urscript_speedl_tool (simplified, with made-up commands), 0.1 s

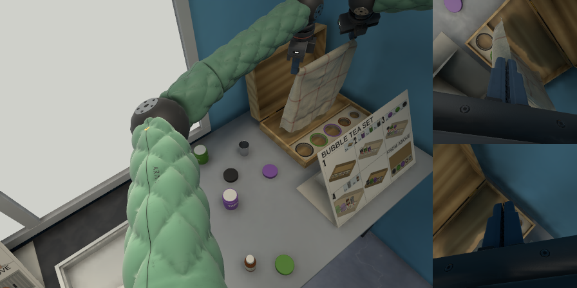R 418 586 910, 20 85 48, 98 -22 -3, 2. L 192 586 749, -1 100 6, 34 -5 94, 2. Base. Camera 955, -8 78 62, 99 10 0

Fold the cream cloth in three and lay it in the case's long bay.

right: speedl(in_tool([0.007, 0.045, 0.058, 0.00, 0.00, 0.00]), a=5)
right: rq_move(250)
left: speedl(in_tool([-0.041, 0.057, 0.036, 0.00, 0.00, 0.00]), a=5)
left: rq_move(255)
set_base([0.000, 0.000, 0.00])
